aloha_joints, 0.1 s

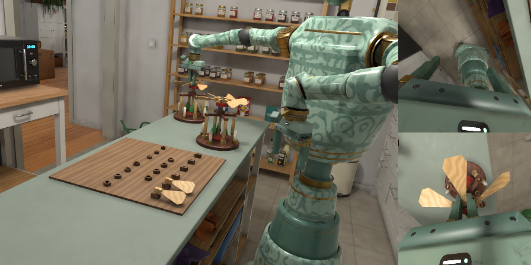R joints 61 93 -77 50 131 -90 -58, 237 -775 210, 0 -1 -100, 64 -77 1, 11. L joints 85 45 -107 134 98 -93 119, 298 163 160, -1 0 -100, 0 -100 0, 110. Torso joints 420. Base. Camera 926 889 504, -40 -87 -30, -92 39 10
[1.491, 0.788, -1.864, 2.331, 1.715, -1.629, 2.082, 1.00, 1.059, 1.626, -1.337, 0.871, 2.282, -1.578, -1.010, 0.10, 0.420, 0.000, 0.000, 0.000]

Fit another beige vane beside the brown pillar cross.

[1.491, 0.787, -1.864, 2.331, 1.715, -1.629, 2.082, 1.00, 1.059, 1.627, -1.337, 0.871, 2.283, -1.579, -1.011, 0.24, 0.420, 0.000, 0.000, 0.000]
